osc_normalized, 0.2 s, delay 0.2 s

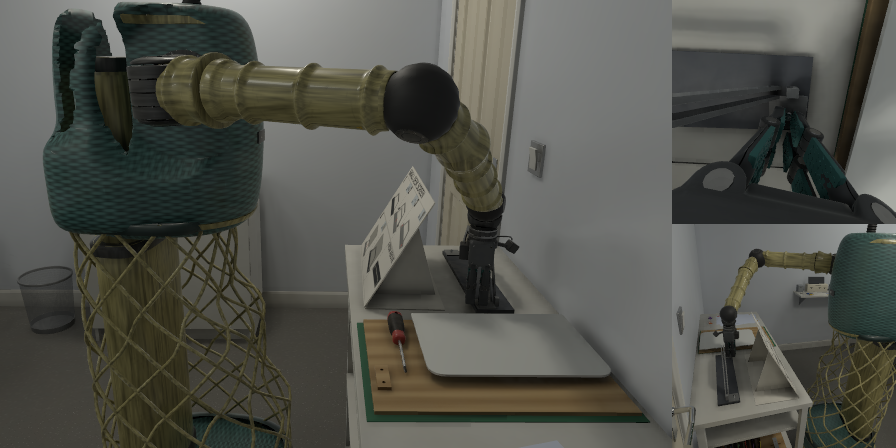R 728 -52 30, 0 -1 -100, -13 -99 1, 10. Base. Camera 514 -1235 568, -10 95 -30, 99 11 1

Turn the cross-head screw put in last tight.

[0.027, 0.025, 0.000, 0.009, -0.012, -0.613, 1.00, 0.000, 0.000, 0.000]
